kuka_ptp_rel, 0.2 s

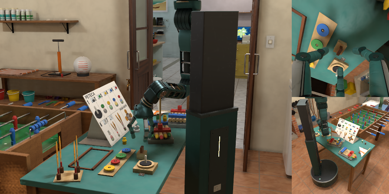R joints -108 -12 116 -34 -82 -113, 44 283 102, -7 9 -99, -75 -66 0, 72, tips 0 -44 152, 38 22 153, -38 22 153. Torso joints 828. Base. Camera -1272 1100 668, 82 -52 -23, -54 -84 -1

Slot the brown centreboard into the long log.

PTP_REL {A1 -1.30, A2 0.43, A3 -0.87, A4 0.21, A5 0.66, A6 0.26}
GRIP(71.8)
